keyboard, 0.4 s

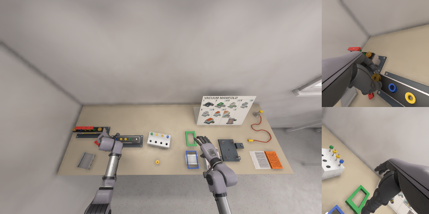R 255 759 100, -9 94 33, -25 -34 91, 96, tips 15 -12 123, 26 105 124, 5 106 125, -16 106 122, -40 102 103. L -399 861 177, 0 100 -1, 80 -1 -60, 19, tips 15 -29 124, 22 -63 125, 5 -65 125, -11 -40 59, -27 -37 54. Base. Head 0 62. Camera 968, 0 88 47, 100 0 0

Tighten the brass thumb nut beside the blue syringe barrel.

L> d1 e47 x15 ring 0 -1 -1 little 0 -1 -2
